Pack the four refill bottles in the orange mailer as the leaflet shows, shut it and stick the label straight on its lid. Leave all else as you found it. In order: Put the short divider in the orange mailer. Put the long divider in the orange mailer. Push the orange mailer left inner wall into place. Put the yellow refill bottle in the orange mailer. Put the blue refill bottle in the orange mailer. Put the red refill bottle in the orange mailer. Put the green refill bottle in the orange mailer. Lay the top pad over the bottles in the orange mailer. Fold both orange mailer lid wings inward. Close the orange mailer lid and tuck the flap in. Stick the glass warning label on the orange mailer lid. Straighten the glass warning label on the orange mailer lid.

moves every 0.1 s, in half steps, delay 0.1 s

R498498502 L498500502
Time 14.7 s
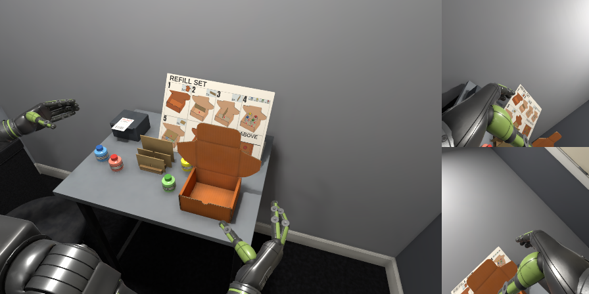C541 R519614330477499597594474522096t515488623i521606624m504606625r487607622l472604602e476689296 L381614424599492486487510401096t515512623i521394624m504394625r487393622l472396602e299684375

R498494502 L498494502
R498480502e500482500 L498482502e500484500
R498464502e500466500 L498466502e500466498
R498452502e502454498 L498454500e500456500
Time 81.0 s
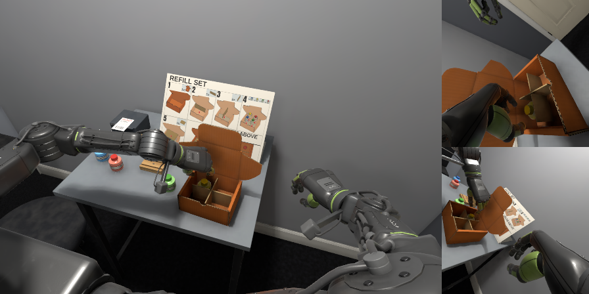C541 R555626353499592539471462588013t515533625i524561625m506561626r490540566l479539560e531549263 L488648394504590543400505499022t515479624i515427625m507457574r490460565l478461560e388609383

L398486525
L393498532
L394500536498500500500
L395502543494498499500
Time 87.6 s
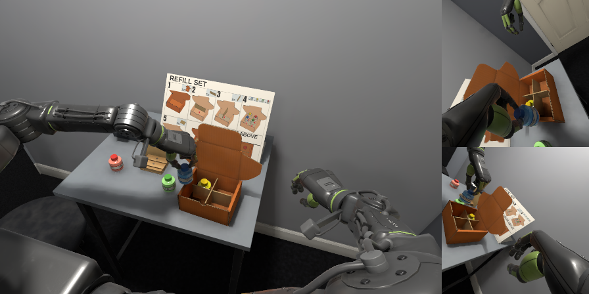C541 R555626353499592539471462588013t515533625i524561625m506561626r490540566l479539560e531549263 L481634385502598522401505487009t515470624i515437625m507455563r490458556l478459551e378594384

L535520478
L513506490
hold
hold
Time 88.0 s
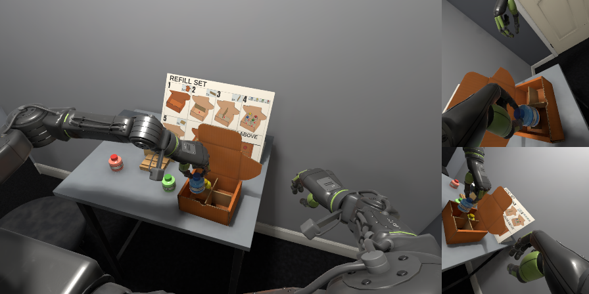C541 R555626353499592539471462588013t515533625i524561625m506561626r490540566l479539560e531549263 L488637381503598522401505487009t515470624i515437625m507455563r490458556l478459551e387596383

hold
L499518496
L499540492502502498500
L499554494
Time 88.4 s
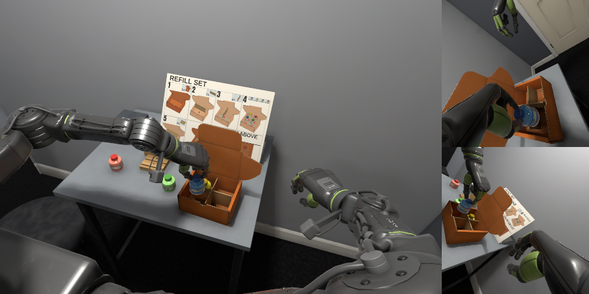C541 R555626353499592539471462588013t515533625i524561625m506561626r490540566l479539560e531549263 L488640381503597522401506487009t515470624i515437625m507455563r490458556l478459551e387597383

L496556497
L496554497e500526500
L498546498
L500534500
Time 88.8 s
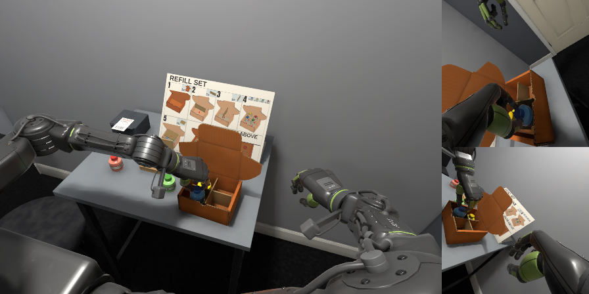C541 R555626353499592539471462588013t515533625i524561625m506561626r490540566l479539560e531549263 L488652380503597523401506488009t515470624i515437625m507455563r490458556l478459551e387604383

L498528500t501485495i503514495r500499500
L498514500t500495499i501505499
Lt500501500i500499500r500501500
Lt500503500i499497500r500501500
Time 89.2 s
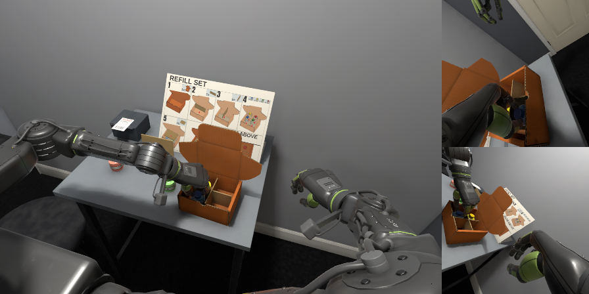C541 R555626353499592539471462588013t515533625i524561625m506561626r490540566l479539560e531549263 L488658381503597523401506488009t515470624i516436625m507455563r490458556l478459551e387607383

Lt500504500i499496500
hold
Lm500501502r500500502l500501501
Li500499500m500501506r500501504
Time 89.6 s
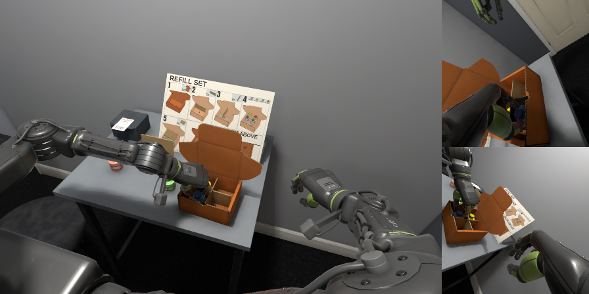C541 R555626353499592539471462588013t515533625i524561625m506561626r490540566l479539560e531549263 L488657381504597523401506488015t515474624i515432625m507455563r490459556l478459551e387607383

Lt500501500m499501508l501502505
Lm499501507r500501506l501501504
Lm500500502
Lm500500502r500500504l500500502
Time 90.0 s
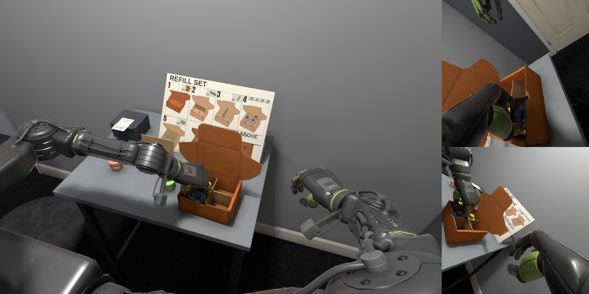C541 R555626353499592539471462588013t515533625i524561625m506561626r490540566l479539560e531549263 L488657381503597523401506488016t515475624i515431625m506457571r490460562l479461556e387607383

Lm500500502r500500502l500500502
L496496497r500500502
L496476497m500500502l500500502
L494454499m500499502
L479442505500498498500
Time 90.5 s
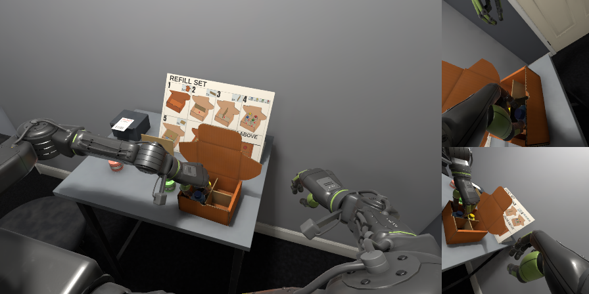C541 R555626353499592539471462588013t515533625i524561625m506561626r490540566l479539560e531549263 L488656380503597523401506488016t515475624i515431625m506458573r490460565l478461558e387606383

L462440515499492494500
L440448528498486488500l501500501e430482511
L422460540498484486500e412492508
L414466543500482484500e403496503
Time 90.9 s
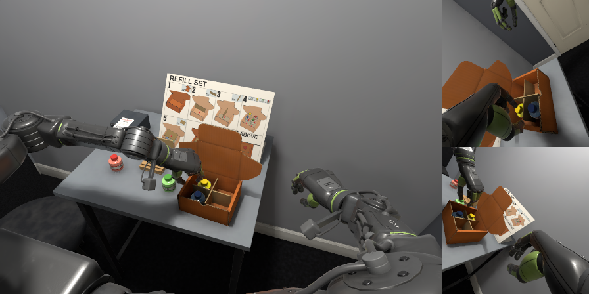C541 R555626353499592539471462588013t515533625i524561625m506561626r490540566l479539560e531549263 L481644384507597523402511483016t515475624i515431625m506457574r490460566l478461559e378601385

L414468541500480484500
L414466541498482484500
L414468543498482484500
L414468543498482484500
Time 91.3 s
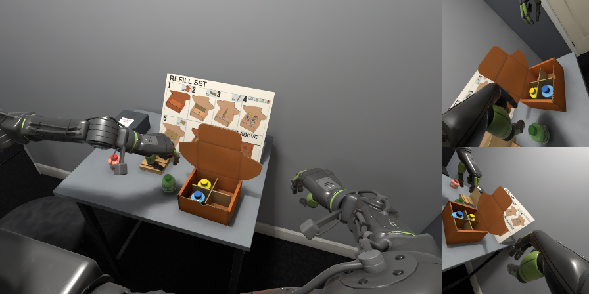C541 R555626353499592539471462588013t515533625i524561625m506561626r490540566l479539560e531549263 L463637393516596524408523470016t515475624i515431625m506457574r490460566l479461560e356602384

L416468541498482484500
L418470539500482486500e417498469
L425472536500482486500
L437476530499486490500
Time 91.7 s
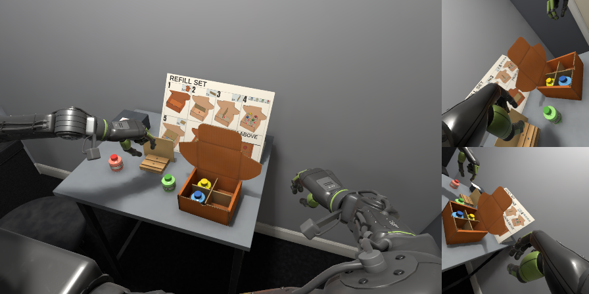C541 R555626353499592539471462588013t515533625i524561625m506561626r490540566l479539560e531549263 L445631403524594526416533457016t515475624i515431625m506457574r490460566l479461560e337603378

L455484520499490492500
L476490511
hold
hold
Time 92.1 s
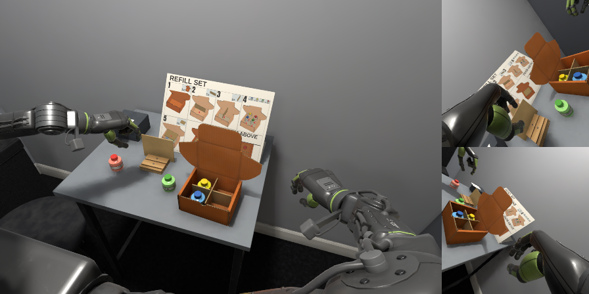C541 R555626353499592539471462588013t515533625i524561625m506561626r490540566l479539560e531549263 L435627408528592527422538451016t515475624i515431625m506457574r490460566l479461560e327603373

hold
B499499500
B495493500
B487482500
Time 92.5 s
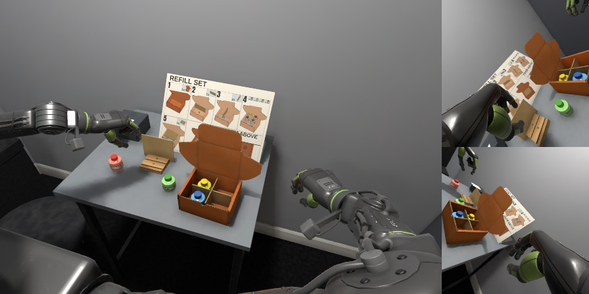C541 R555626353499592539471462588013t515533625i524561625m506561626r490540566l479539560e532549263 L435627408528592527422538451016t515475624i515431625m506457574r490460566l479461560e328603373

B477470500
B470461500
B467456500
B467456500
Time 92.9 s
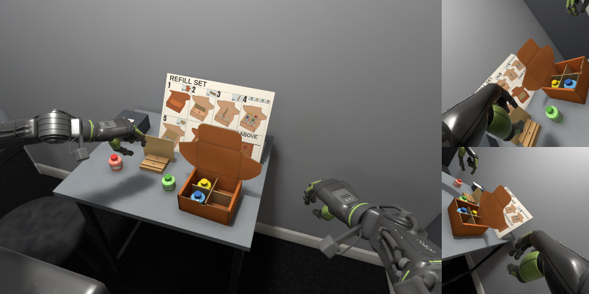C541 R563626341499592539471463588013t515533625i524561625m506561626r490540566l479539560e540549251 L443627396528592527422538451016t515475624i515431625m506457574r490460566l479461560e336603362

B471461500
B478470500
B486482500
hold
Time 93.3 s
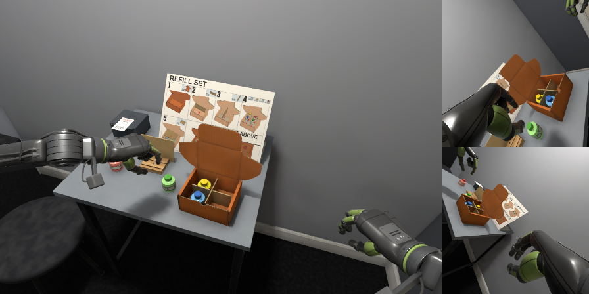C541 R576626323498592539471462588013t515533625i524561625m506561626r490540566l479539560e552549234 L457626378527592528422538451016t515475624i515431625m506457574r490460566l479461560e348603345

hold
hold
hold
hold
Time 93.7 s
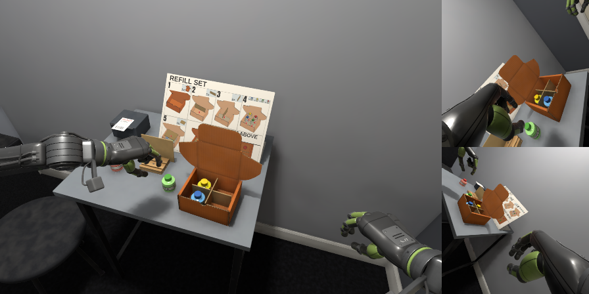C541 R576626323499592539471463588013t515533625i524561625m506561626r490540566l479539560e553549232 L456627378528592527422538450016t515475624i515431625m506457574r490460566l479461560e349603343

hold
hold
hold
hold
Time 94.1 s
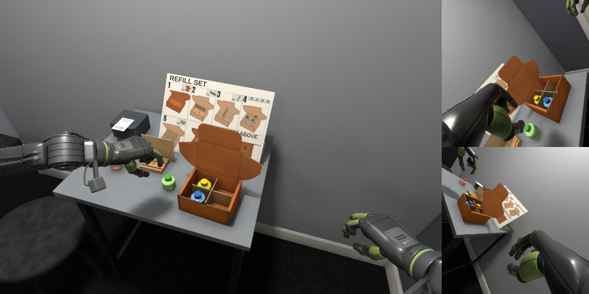C541 R577626322499592539471462588013t515533625i524561625m506561626r490540566l479539560e553549232 L457627377527592528422538451016t515475624i515431625m506457574r490460566l479461560e349603343

hold
L482506516503502504500t500506500i500495500
L461516533505504511500
L443524551506506515500
